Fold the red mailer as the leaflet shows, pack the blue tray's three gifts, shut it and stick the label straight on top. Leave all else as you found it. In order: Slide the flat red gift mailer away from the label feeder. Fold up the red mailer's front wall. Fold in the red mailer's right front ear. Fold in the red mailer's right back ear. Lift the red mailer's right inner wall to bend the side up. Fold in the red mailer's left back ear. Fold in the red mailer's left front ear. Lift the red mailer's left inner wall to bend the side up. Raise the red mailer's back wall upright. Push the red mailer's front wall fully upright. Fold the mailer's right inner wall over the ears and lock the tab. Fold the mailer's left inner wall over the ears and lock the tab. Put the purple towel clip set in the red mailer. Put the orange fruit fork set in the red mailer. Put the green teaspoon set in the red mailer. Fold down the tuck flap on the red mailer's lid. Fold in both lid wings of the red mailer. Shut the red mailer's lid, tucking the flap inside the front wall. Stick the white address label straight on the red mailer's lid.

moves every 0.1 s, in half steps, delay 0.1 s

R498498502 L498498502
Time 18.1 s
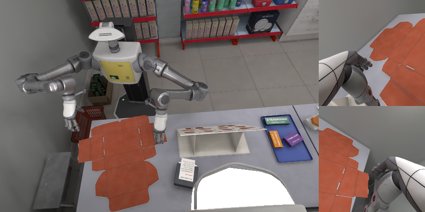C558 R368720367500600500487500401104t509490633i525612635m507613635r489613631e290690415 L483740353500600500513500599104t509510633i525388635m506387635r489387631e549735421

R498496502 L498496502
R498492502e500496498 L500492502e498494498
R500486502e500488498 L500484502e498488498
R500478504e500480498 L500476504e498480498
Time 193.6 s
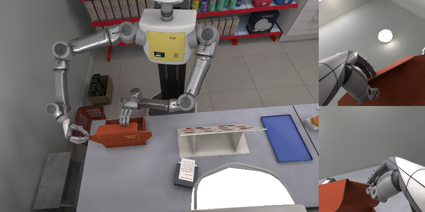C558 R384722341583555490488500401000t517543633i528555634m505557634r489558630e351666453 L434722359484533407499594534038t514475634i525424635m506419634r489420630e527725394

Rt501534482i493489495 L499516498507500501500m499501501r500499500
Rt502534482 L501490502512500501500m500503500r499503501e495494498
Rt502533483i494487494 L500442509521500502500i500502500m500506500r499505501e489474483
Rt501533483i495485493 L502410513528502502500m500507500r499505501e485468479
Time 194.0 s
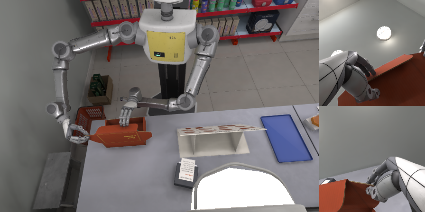C558 R384722341583555490488500401000t517543633i527556635m506557634r489558630e351665453 L434722359485539409498592540039t514475634i525422636m506417635r489419631e526725395

Rt501533483i495484492 L505418506523502502500m501505501e486474482
Rt501533483 L518440518517500503500
Rt501533483 L537458551515500503500
R504496503500500500500t501533483 L552472570518504509500
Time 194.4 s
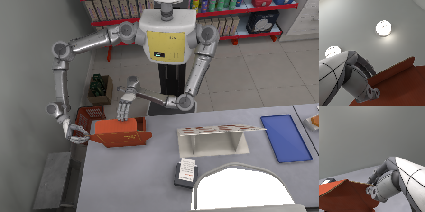C558 R384722341583555490488500401000t517543633i524556634m506557634r489558630e351665453 L436707363483553417497584555036t514475634i525424636m507423635r488423631e525721392

Rt501533483i497483492 L558482556521508519500e528556542
Rt501533483 L558490531523508527500e540574560
Rt501533483 L563496513524508530500e548568554
R503498501t501533483 L565502500524508530500e556548534
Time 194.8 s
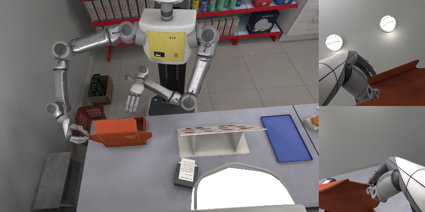C558 R384722341583554490488500401000t517543633i523556634m505557634r489557630e351665453 L446704373470563428489573568035t514475634i525424636m507423635r488423631e530731400

Rt501532483 L567506490524506528500e564536524
Rt501532483 L569510481525506527500e571532520
Rt500532483 L571516473525506527500e578530521
Rt500532483 L569522464527506527500e583528522
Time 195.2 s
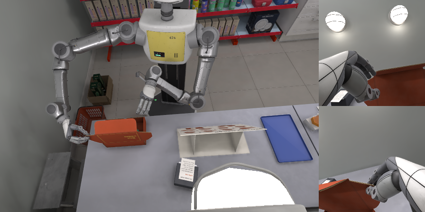C558 R384722341583554490488500401000t517544633i523557634m505557634r489557630e351665453 L459706370453567443481555581035t514475634i525424636m507423635r488423631e544740406

Rt500532483 L568526456527508527500e586522523
Rt500532483r499497499 L563530452527508527500e587518525
Rt500532484 L559532449527508527500e583512525
Rt500532484 L552532449527506527500e576508526
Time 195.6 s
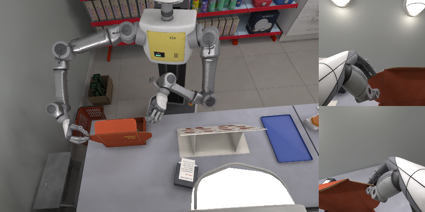C558 R384722341583555490488500401000t517544633i523557635m505557634r489557630e351666453 L472712362437566460477533592035t514475634i525424636m507423635r488423631e562745411

Rt500532484 L547534447527506527500e566504523
Rt499532484 L540534446527504527500e553502520
Rt499532484 L531532446527502527500e539502514
Rt499532484 L522526455523500522500
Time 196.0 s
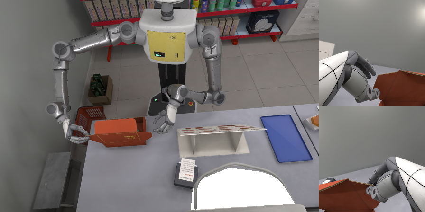C558 R384722341583555490488500401000t517543633i523557634m505557634r488557630e351666453 L480719351423559477477509597035t514475634i525424636m507423635r488423631e577746416

Rt499532484 L513514478511500512500
Rt499532484 L504502495
Rt499532484
Rt498532484
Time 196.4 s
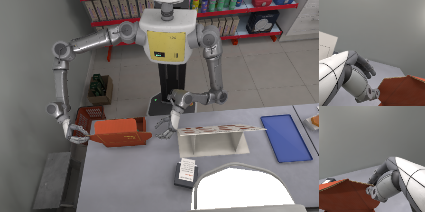C558 R384722341583555490488500401000t517543633i523557634m505557634r488557630e351666453 L482722346418554481478500597035t514475634i525424636m507423635r488423631e580746417

Rt498532484
Rt498532484
Rt498532484 L501500502
Rt498532484
Rt498532484
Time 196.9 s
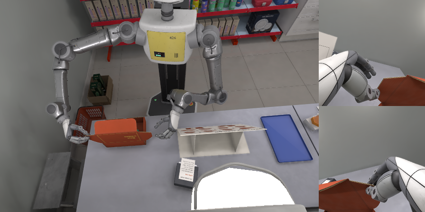C558 R384722341583555490488500401000t517543633i523556634m505557634r488557630e351666453 L482722346418554481477500597035t514475634i525424636m507423635r488423631e580746417

Rt497532484
Rt497532484
Rt497532484 L501498502t500498500i500502500m500502500r500501500
Rt497532484 L483498497t501495500i500506500m500505500r500505500
Rt497532484 L462498492500502500500t501495500m500505500
Rt497532484 L453500491t501495500i500506500m500505500r500505500
Rt496532484 L453498492500502500500t501495500i500505500m500505500r500505500
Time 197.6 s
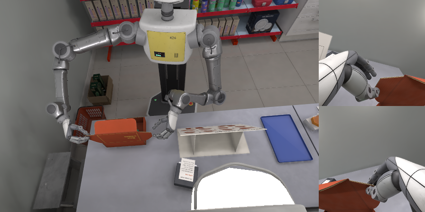C558 R384722341583555490488500401000t517543633i523556634m505557634r488557630e351666453 L478722345418554481478500598027t515471634i525429636m507427635r488427631e576746416

Rt496532484 L470498495t501496500m500505500r500505500
Rt496532484 Lt500493498i499505498m500503499
Rt496532484 L501498502500500500500t500499500i500501500m500501500r500501500
Rt496532484
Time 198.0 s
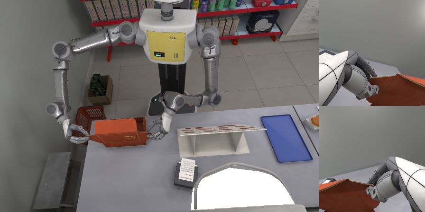C558 R384722341583554490488500401000t517543633i523556634m505557634r488557630e351666453 L471722344418555482479500598016t516466634i525434635m507433635r488433631e570746414

Rt495530485i498484492 Lm500501501r500501500
Rt494528486i499485493m500490494r501498499 Lt500497500i500503500m500505500r500505500
Rt494526487 Lt501495500i500506500m500506500
Rt493525488m500491495r500499500 Lt501495500i500506500m500506500r500505500
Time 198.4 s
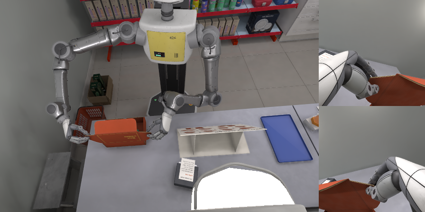C558 R384722341583555490488500401000t517543633i523556634m506557634r489557630e351666453 L471722344418555482479500598013t516465634i525435636m507436636r488435631e570746414

Rt493525488i497491496 Lt501496500i500506500m500506500r500505500
Rt493525489i496494497m500492496 Lt501496500i500506499m500506499r500505500
Rt492524489i497493497 Lt501496500m500505499r500505500
Rt492523490i498491496r500498499 Lt500499500i500501500m500501500r500505500
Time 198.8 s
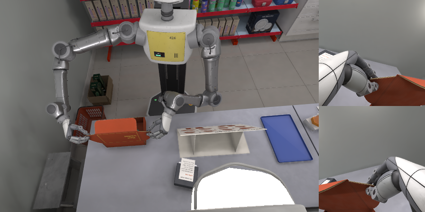C558 R384722341583555490488500401000t517543633i524556634m506557634r488558630e351665453 L471722344418555482479500598001t517460635i525443635m507442636r488441632e570746414

Rt492523490i498489496 Lt501490496i499505498m500503498r500502499
Rt492523490i498490496 Lt502479492i497510496m499506497r500504498
R504496503500502500500t492523490 L504498503500498500500t503472487i497514493m499508496r500505498
R504496507500514500500t492523490 L504496507500486500500t503473488r500504498e480506506
R504498512500528500500t492523490 L502496513500472500500t503473488i497514494m500508496e457514517
